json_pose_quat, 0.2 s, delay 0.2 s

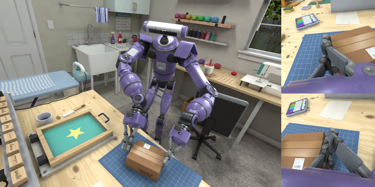R 892 91 56, 80 14 -58, -10 -92 -37, 0. L 884 278 55, 87 -20 -44, -19 -98 7, 0. Camera 1321 286 627, -82 -30 -50, -39 92 9
{"right": {"position": [0.892, 0.091, 0.056], "rotation": [0.145, -0.879, 0.131, -0.436], "gripper": 0.000}, "left": {"position": [0.884, 0.278, 0.055], "rotation": [0.080, 0.847, -0.060, 0.522], "gripper": 0.000}}

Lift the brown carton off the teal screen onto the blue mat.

{"right": {"position": [0.880, 0.064, 0.071], "rotation": [0.148, -0.879, 0.126, -0.435]}, "left": {"position": [0.867, 0.300, 0.070], "rotation": [0.085, 0.847, -0.061, 0.522]}}
